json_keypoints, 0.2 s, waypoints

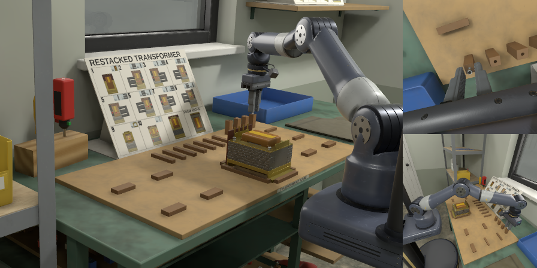R 627 -323 960, 0 1 -100, 0 100 1, 18. Base. Camera -356 1169 1375, 60 -75 -28, -77 -64 6
{"arm": {"points": [627.1, -324.0, 1080.0, 627.3, -341.8, 959.8, 627.1, -303.4, 960.3]}, "base": [0.0, 0.0, 0.000]}

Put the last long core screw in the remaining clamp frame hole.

{"arm": {"points": [627.2, -323.3, 1080.1, 627.4, -335.6, 960.0, 627.3, -308.2, 960.3]}}
